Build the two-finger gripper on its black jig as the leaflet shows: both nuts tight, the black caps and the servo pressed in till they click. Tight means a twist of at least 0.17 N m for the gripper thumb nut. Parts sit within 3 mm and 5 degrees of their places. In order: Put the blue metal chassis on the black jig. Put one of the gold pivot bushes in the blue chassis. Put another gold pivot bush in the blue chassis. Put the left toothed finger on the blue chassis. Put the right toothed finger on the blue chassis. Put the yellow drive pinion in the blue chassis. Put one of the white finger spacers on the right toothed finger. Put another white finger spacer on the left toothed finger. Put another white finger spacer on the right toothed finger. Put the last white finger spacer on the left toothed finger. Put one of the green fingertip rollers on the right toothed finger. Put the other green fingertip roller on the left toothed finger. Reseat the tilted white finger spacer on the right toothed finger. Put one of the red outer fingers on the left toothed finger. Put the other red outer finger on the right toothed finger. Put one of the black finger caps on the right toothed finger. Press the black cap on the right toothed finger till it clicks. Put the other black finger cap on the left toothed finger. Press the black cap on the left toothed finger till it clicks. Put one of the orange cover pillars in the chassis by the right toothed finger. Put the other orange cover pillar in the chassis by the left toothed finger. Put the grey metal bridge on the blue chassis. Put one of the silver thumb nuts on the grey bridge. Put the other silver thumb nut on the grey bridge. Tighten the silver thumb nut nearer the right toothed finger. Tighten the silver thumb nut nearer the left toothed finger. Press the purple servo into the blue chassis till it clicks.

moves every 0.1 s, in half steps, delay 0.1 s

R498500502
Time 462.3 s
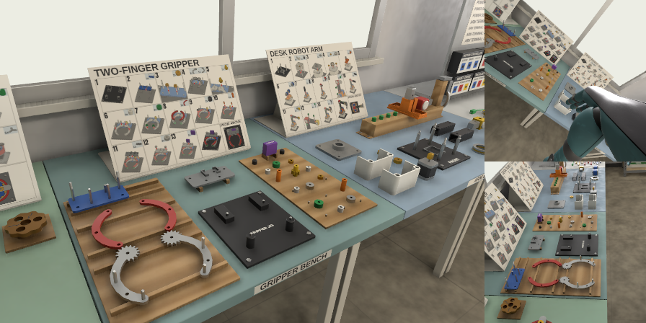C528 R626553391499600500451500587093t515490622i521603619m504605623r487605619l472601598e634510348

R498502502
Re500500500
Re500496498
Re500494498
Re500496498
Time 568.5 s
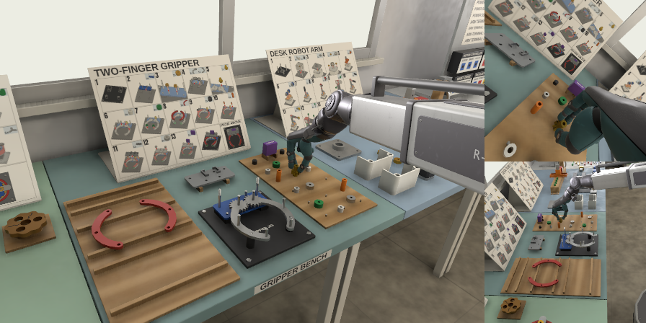C528 R543617465499600499446500584012t515533622i524559622m506561623r491532578l482532570e567562421

Rt500504500m500496500
Rt500503499i500498500m500499500r500499499l501500500
Rt501507496i499497499m500497498r500499496l501500497
Rt501511495i499495499m500496497l502499496
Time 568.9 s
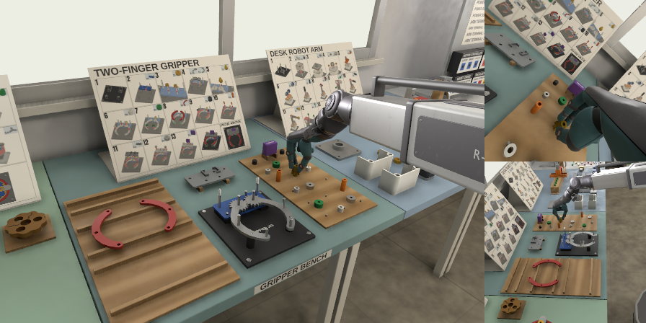C528 R543617465499600499446500584007t515536622i524558622m506559623r491531578l482532570e567562421

Rt501509497r500499496l502499496
R500492500500498500500m500495498r500499496l502499496
R500476500500496500500t500506498r500499496l501499496
R496458497500490500500t500504499i500498500m500496499r500499496l501499496
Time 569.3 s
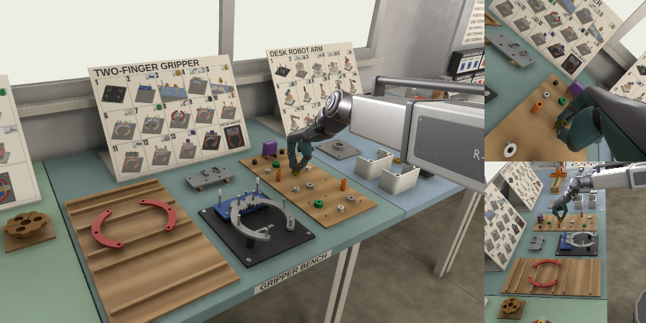C528 R543616465499600499445500583005t516538621i523556622m506559622r492530574l484531564e567560421

R489444489500482500500r500499496l501500497
R476438475500474500500t500505498r500499496
R460444457500468500500t500507497r500499496l500500498
R446456443500466500500t500508497i499497499m499495498r500499496l500500498
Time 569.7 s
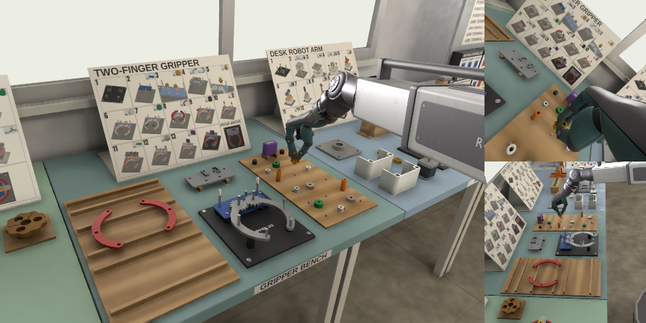C528 R539604461499600500432500574006t515537621i524556621m507559622r492529570l484530560e565549419

R437470434498464500500t500509497r500499496
R434480430498464500500t500508497i499496499r500500496l500501499
R432486430498464502500t500509497i499495499m500493497l500501499
R434492430498464502500
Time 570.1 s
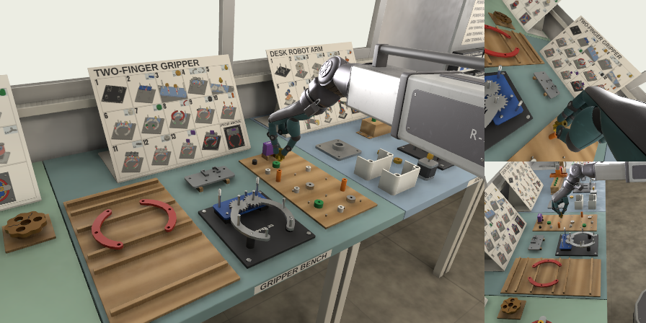C528 R525597446500600500415500553005t515538621i523556621m506559623r492528566l483530557e557545410

R434500430498464500500
R439512435498466500500t500510497r500501497
R451530448498470502500
R467540464498476502500
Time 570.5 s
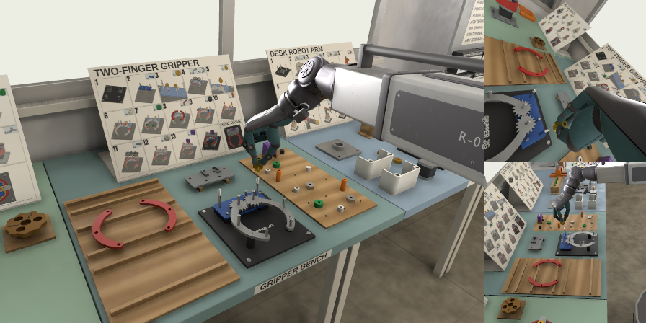C528 R512598431500600500404500529004t515537621i523555621m506559622r492529564l483531556e548547404

R484542484498486500500
R496530497498492500500
R498514500t500506498i500499500m500495498
Rt500505498r499500499l501500502
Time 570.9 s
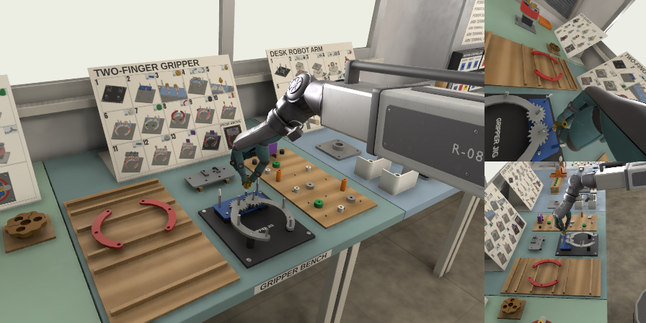C528 R509606428500600499402500519004t515537622i523555621m506559622r492529564l483531556e546552405

Rr499500500
Ri500499500m500496499l501500503
hold
hold
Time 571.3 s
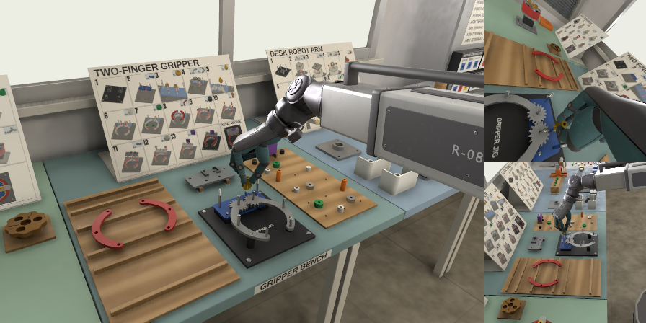C528 R508606428499600499402500519005t515537622i524555621m506559623r492529565l483531558e546552405

hold
R502502500500496500500r500500499
R502502500502486502500t500505499l501500502
R500502500502486502500t500504499i499500500r500501500
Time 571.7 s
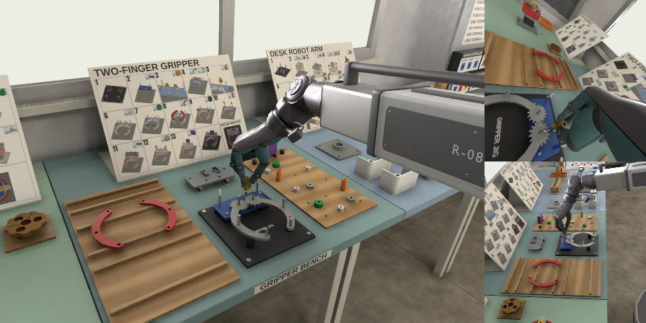C528 R509606427499600499401500516005t515537622i524555621m507559623r492529566l483531558e546552405

R500504500500492502500l501500503
R500506502r500500501
R500506502
R500508502t500506498i500498500m499495498r500500499
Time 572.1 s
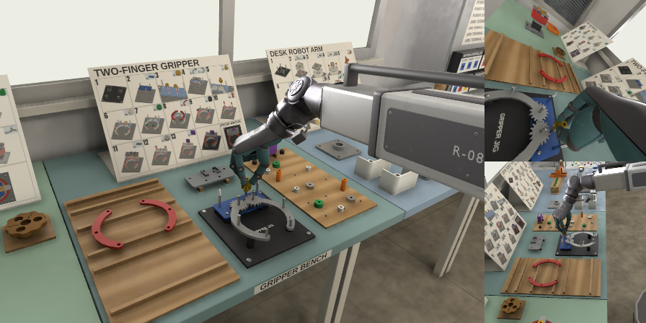C528 R508607427498600500401498511006t515537622i523556621m506559623r492529568l483531560e547554406

R500508502t500507497r499500497l501500500
R502508502t500508497i500497499m500494497l500500499
R502510500r500500496l500500498
R500510500i499497499m500493497
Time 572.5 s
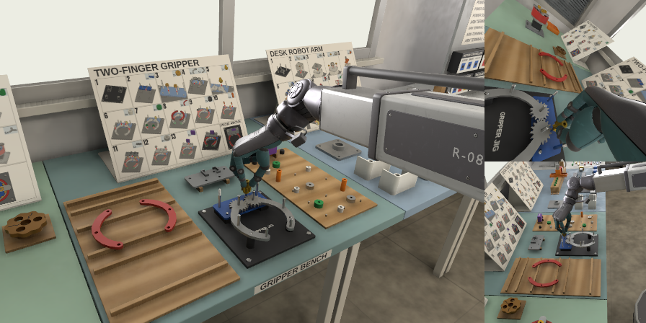C528 R509609428498600500401498511005t515537622i524555621m506559623r492529567l483531559e547555406

R500508500t500509497i499497499r500500497
R500508502500504500500
R500508502500510500500l501500500
R500506500500510500500
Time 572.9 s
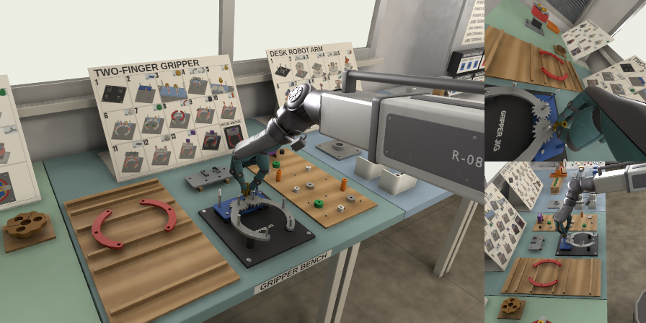C528 R508611428498600500401498513005t515537622i523555621m506558623r492529564l483530557e547557405

Rt500510497
hold
Ri499496499m500492497
Rt500510496
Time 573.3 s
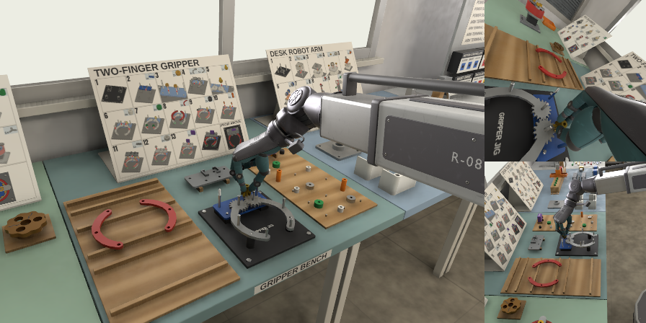C528 R508611427498600500401498516004t515537622i523555621m506559623r492529564l483530557e547557405

R500502502t500505498i500498499m500496498r500500499
Rt500500499i500501500m499500500r500500501l500500501
R500504502t500499500m499501500r499500500l499500500
Rm500501500r500500499l501500500
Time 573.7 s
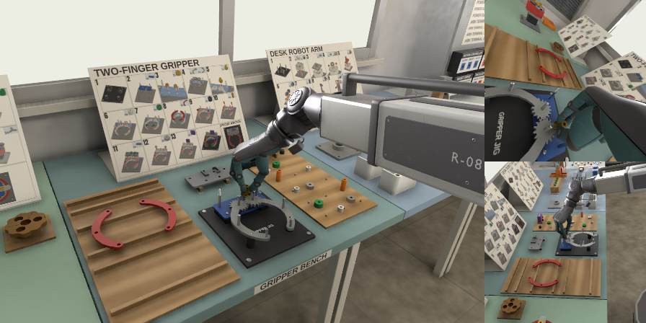C528 R508611428498600500401498516006t515536622i524556621m506559623r492529565l482530557e547557405

R500504500t500499500i500501500r500500499l501500500
Rt500499500m500501500
Rt500495500i500506501m500505500r500500501l500500501
Rt500493500i500509501m500508499r500500505l500500502
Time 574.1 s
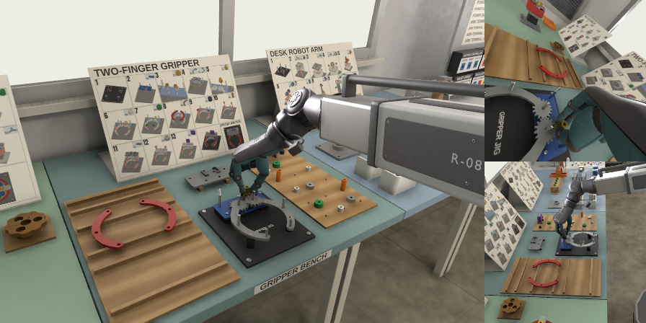C528 R508612427498600500401498516009t515535622i524557621m506561623r492529564l483530557e547558405

R500488502m500505500r499501509l500501508
R501468504m500502500r499501508l500501506
R506452513i500502501r499502507l500501509
R514444530500498500500r500502505l500501506
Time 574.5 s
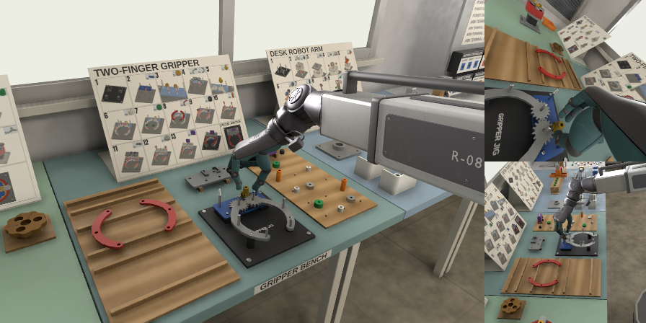C528 R509607428498600500401498516023t515529622i524566622m506567623r492530574l482531564e547552405

R523452555r500501503l500501502
R531470579498498498500l500501502
R536488592l500501503
R539504596500498500500
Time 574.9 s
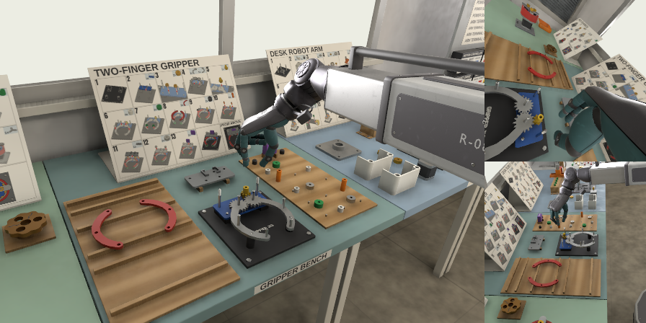C528 R514598442499600499401499515024t515528622i524567623m506567623r491531578l482532569e552546421

R536518592500498500500
R536534588
R530548573502498498500
R521560552
